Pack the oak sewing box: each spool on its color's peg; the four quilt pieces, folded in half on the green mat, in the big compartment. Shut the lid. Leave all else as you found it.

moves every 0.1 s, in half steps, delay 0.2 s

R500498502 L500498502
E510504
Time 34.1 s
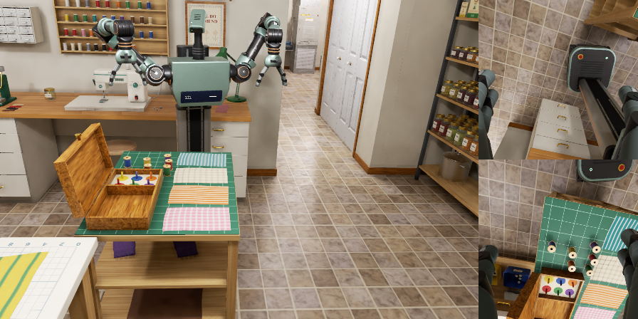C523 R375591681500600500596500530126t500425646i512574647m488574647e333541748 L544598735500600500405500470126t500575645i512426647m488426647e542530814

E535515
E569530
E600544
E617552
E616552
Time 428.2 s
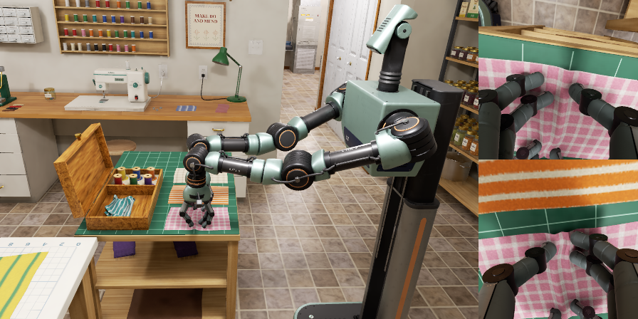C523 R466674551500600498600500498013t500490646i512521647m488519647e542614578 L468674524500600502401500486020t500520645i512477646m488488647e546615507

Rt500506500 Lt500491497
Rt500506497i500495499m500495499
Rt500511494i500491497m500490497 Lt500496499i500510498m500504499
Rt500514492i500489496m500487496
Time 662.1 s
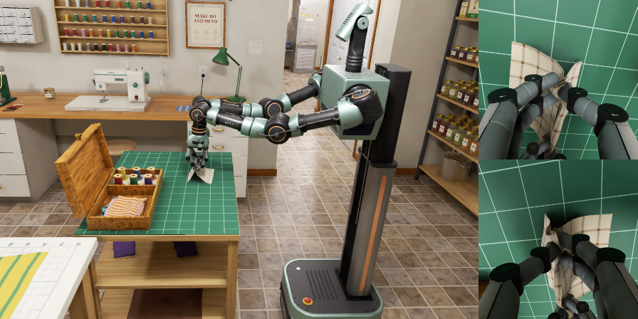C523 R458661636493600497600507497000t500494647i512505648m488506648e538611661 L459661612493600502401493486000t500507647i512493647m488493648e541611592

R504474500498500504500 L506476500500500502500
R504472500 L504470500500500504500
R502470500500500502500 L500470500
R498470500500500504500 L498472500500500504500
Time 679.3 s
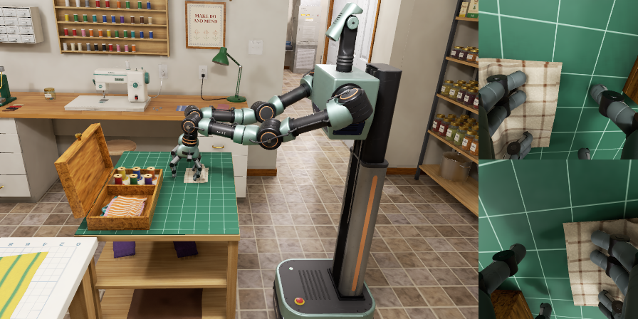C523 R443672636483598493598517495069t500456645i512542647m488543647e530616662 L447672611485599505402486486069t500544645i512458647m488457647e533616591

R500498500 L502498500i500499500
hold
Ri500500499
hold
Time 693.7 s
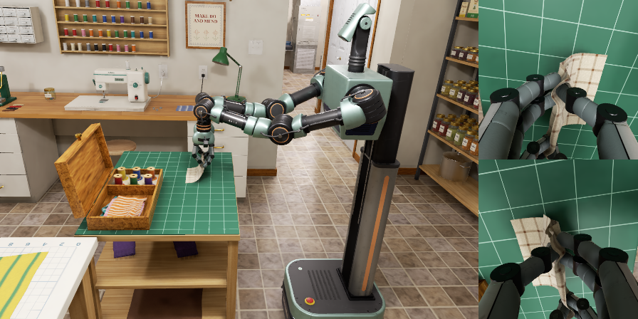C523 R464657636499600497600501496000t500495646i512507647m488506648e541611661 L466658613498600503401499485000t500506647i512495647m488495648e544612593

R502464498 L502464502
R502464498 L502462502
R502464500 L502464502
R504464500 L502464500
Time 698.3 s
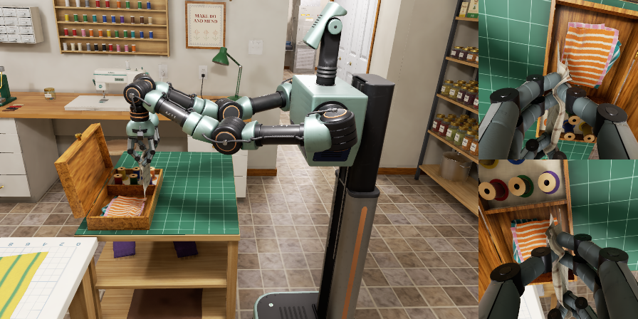C523 R418627564498600498600502498000t500495646i512507647m488506648e490596590 L420627541499600502401499483000t500506647i512495647m488495648e494595524

hold
hold
B500500500
hold
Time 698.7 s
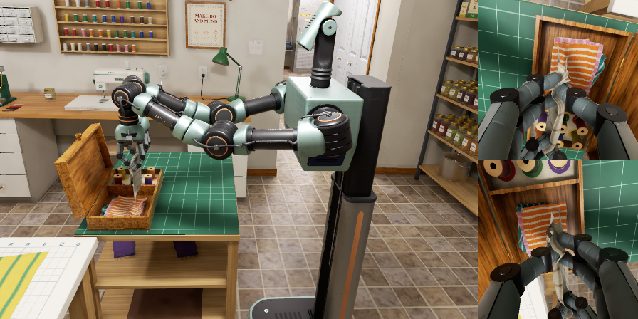C523 R413627557498600498600502498000t500495646i512507647m488506648e486596583 L415627534499600502401499483000t500506647i512495647m488495648e490595517

hold
hold
hold
hold
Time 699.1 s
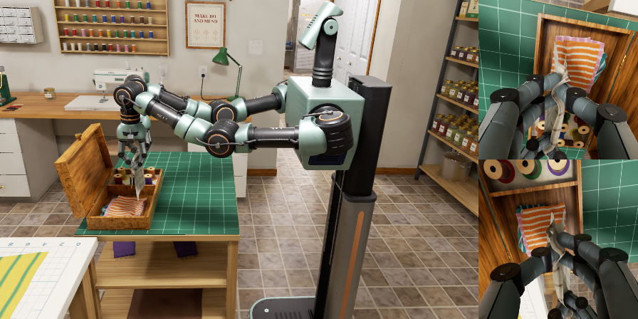C523 R414627557498600497600502498000t500495646i512507647m488506648e486596583 L415627535498600502401499483000t500506647i512495647m488495648e490595517

hold
hold
hold
hold
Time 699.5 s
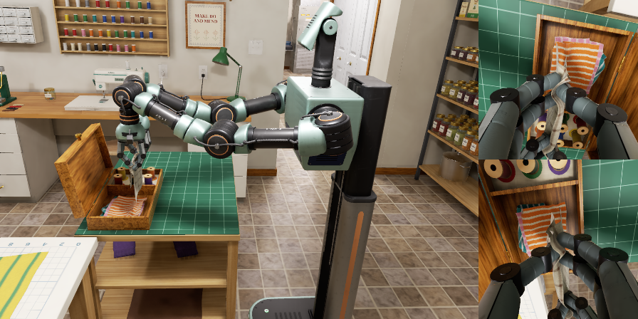C523 R413627557498600498600502498000t500495646i512507647m488506648e486596583 L415627534498600502401499483000t500506647i512495647m488495648e490595516

hold
hold
hold
hold
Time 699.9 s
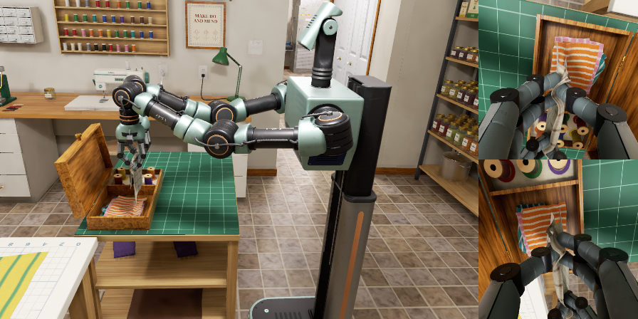C523 R413627557498600498600502498000t500495646i512507647m488506648e486596583 L415627534499600502401499483000t500506647i512495647m488495648e490595516

hold
R502498500500500502500 L502498498500500502500
R498500500500500504500 L498500498502500504500
R492500499498500506500 L492500499501500508500
R486500499495500510500 L486500497501502510500
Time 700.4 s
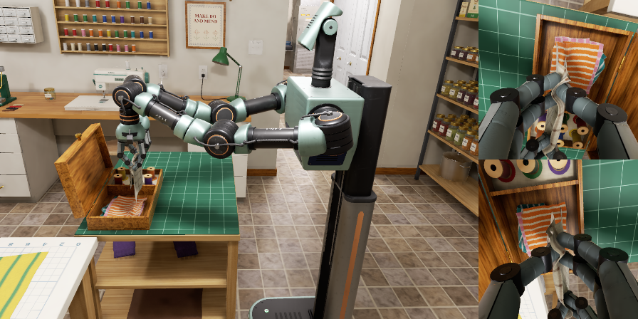C523 R413627557498600498600502498000t500495646i512507647m488506648e486596583 L415627534498600502401498483000t500506647i512495647m488495648e490595516

R482502501495500514500 L482500497501502514500
R480504501495500516500 L480502497503502516500
R476504498495502516500 L478502499503500516500
R476502498495502516500 L476502496503500516500
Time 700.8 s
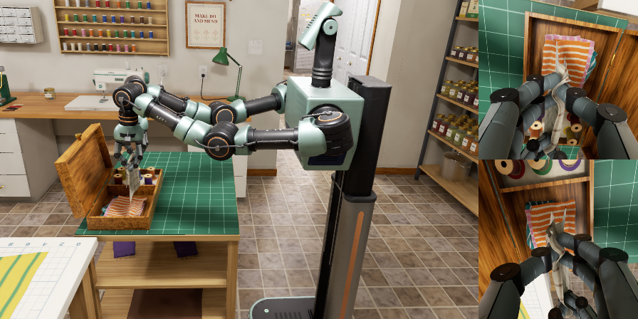C523 R410627557491599495600509498000t500495646i512507647m488506648e486598584 L411627534491600503402492484000t500506647i512495647m488495648e490597516

R478504499495500516500 L476502496503502516500
R476504498495500516500 L476504496503502516500
R474504498495500516500 L476504496501502518500
R476504498497500516500 L476504496501500518500
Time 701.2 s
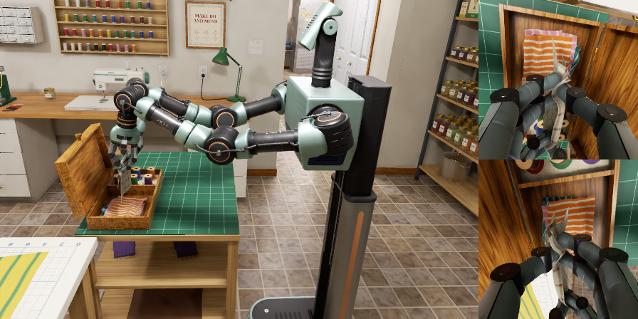C523 R404628557480598492598520497000t500495646i512507647m488506648e486601584 L406628533480598506403481484000t500506647i512495647m488495648e491600516

R476506498497500516500 L476506498501500516500
R476506498497500516500 L476504498501502516500t500484492
R476506498497498516500 L476506498501502516500
R478508499497498516500 L478510499501500516500
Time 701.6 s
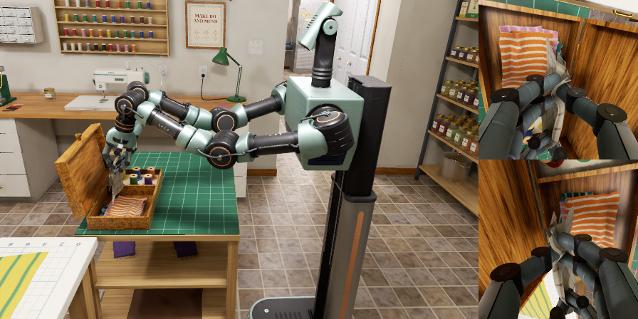C523 R398630556469595489595530496000t500495646i512507647m488506648e487603584 L399630533468594507406469484000t500506647i512495647m488495648e491603515

R480510499497500516500 L480512497501500516500
R480514499497500518500 L480512497501502516500
R482516499497500516500 L482516497501502516500
R484518499497498514500 L484518499501500516500
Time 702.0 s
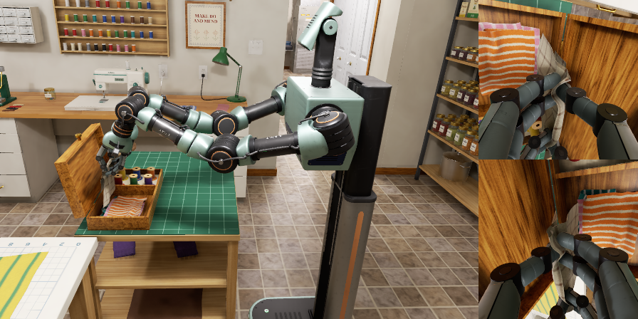C523 R392632556459590487591541496000t500495646i512507647m488506648e488607585 L394632532457590508410459485000t500506647i512495647m488495648e493607515

R488518501497498514500 L490520499501500514500
R492516501497500512500 L492514499501500512500
R496512500499500508500 L496510500
R498504498 L498506500500500504500
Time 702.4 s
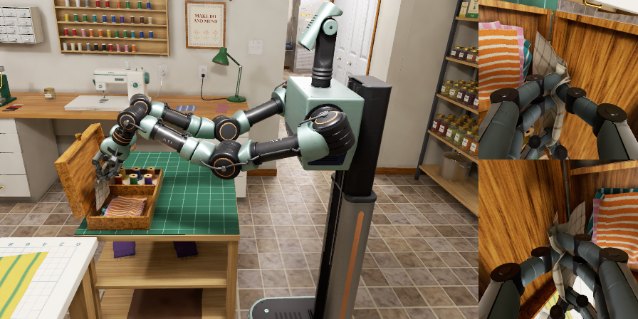C523 R387636555450585484586550496000t500495646i512507647m488506648e490612585 L389636532448585509415450485000t500506647i512495647m488495648e495612515

R502502500500500502500
hold
hold
L504498500
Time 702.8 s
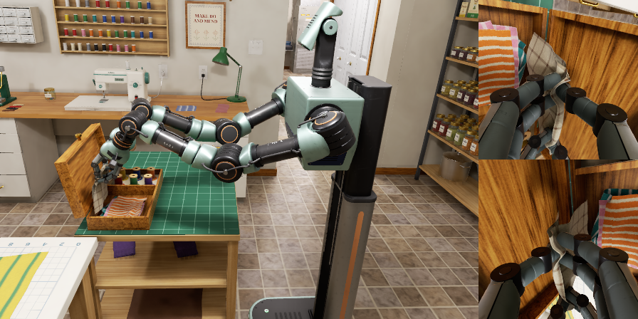C523 R386638555447583484584553496000t500495646i512507647m488506648e491614585 L388638532445583509417447485000t500506646i512495647m488495648e495614515

L504498500
hold
hold
hold
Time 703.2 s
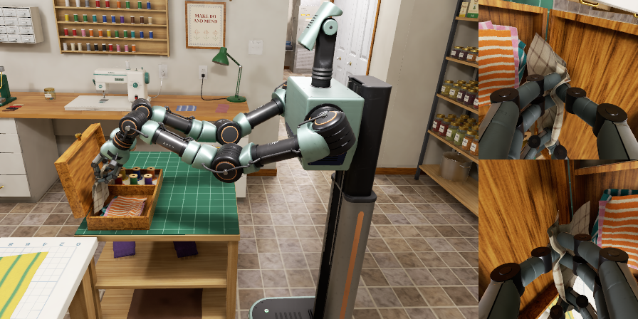C523 R386638555447583484584554496000t500495646i512507647m488506648e491614585 L388638532445583509417446485000t500506646i512495647m488495648e496614515

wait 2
R502498498 L502500500
R500502498 L500502498500502502500
R496506498500500502500 L496506498
R494510496500500504500 L494512498500500504500
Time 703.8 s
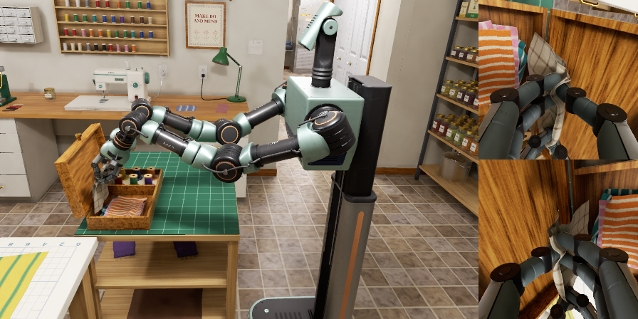C523 R386638555447583484584554496000t500495646i512507647m488506648e491614585 L388638532445583509417446485000t500506646i512495647m488495648e496614515

R496514496500500504500 L496514498
R500518496 L500518498500500502500
R506518498500500500500 L506518498
R512516501500500496500 L514518499500500496500
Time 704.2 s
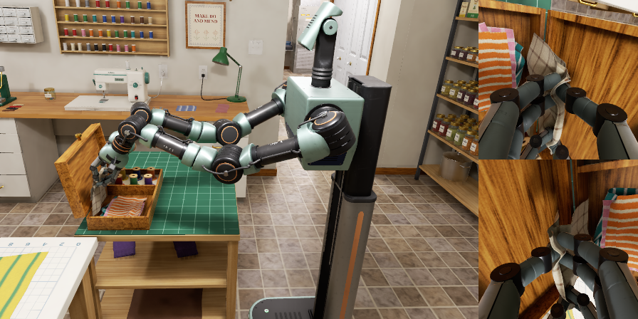C523 R385641554445582484583555496000t500495646i512507647m488506648e491614585 L386641531443582509418445486000t500506646i512495647m488495648e496615515

R518512503501500492500 L518512501503500492500
R522508503501500490500 L520508501503500488500
R524506504501498488500 L524504502501502488500
R524502502499498488500 L524500502501502488500
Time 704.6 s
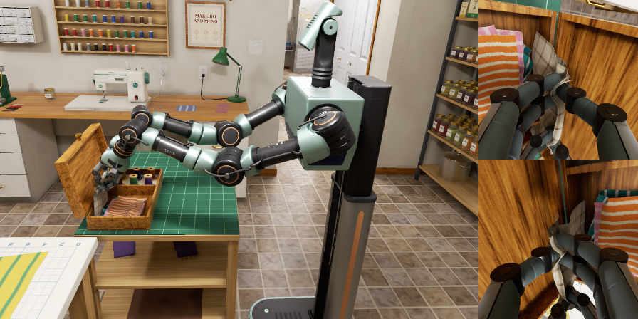C523 R387644554448584484585552496000t500495646i512507647m488506648e492615585 L389645531446584510416448485000t500506646i512495647m488495648e497617515

R524500502499500488500 L524500502501500488500
R524500502501500488500 L524500502501500488500
R524502502503500488500 L524504502501500488500
R522506501503500488500 L522506501501500488500
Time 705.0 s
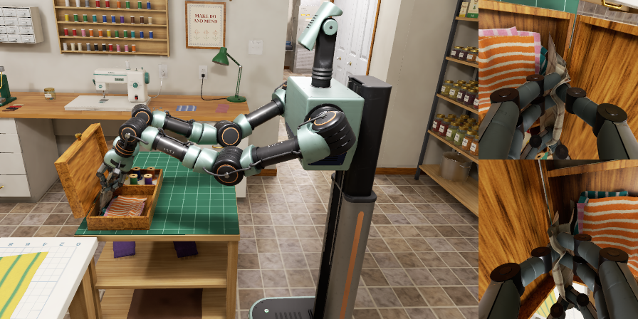C523 R392646555456588484590544496000t500495646i512507647m488506648e492616585 L393646532454588511411456485000t500506647i512495647m488495648e496616514

R522508501501500488500 L522508501499500488500
R520510503501502490500 L520510501499500490500
R518510503503502490500 L518512503499500492500
R516510501503500492500 L516510503501498492500
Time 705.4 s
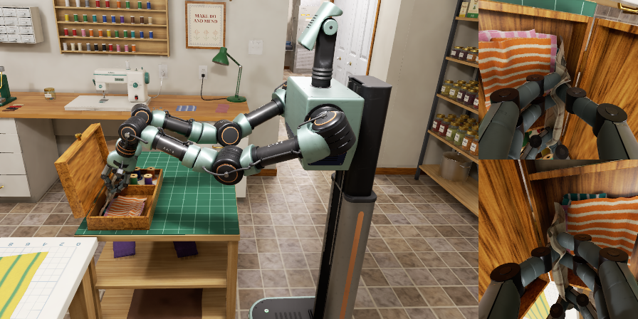C523 R396647555463592485593537497000t500495646i512507647m488506648e491615585 L398647532462592510408463486000t500506647i512495647m488495648e496616514

R512506501500500494500 L514506501500498494500
R510504501 L508502499500500496500
L506500500
hold
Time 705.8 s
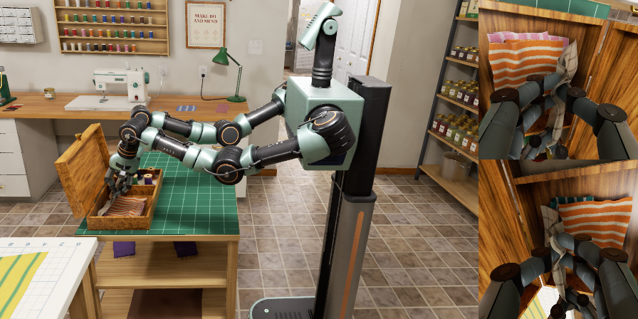C523 R398650555468594486595532496000t500495646i512507647m488506648e491615585 L400650532466594510406468485000t500506647i512495647m488495648e496616515

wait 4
L502498500
hold
L502496500
hold
hold
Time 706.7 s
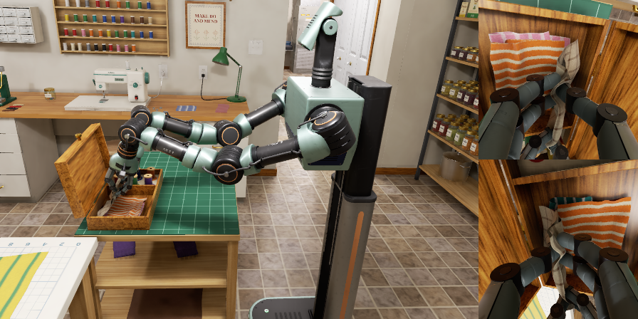C523 R398650555468594486595532496000t500495646i512507647m488506648e492615585 L400650532467594510406469485000t500506647i512495647m488495648e496615515

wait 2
R504500500 L506500500
R508502501502500498500 L508502501
R512504501502500496500 L512506501498500496500
R516508501500500494500 L514508501498500494500
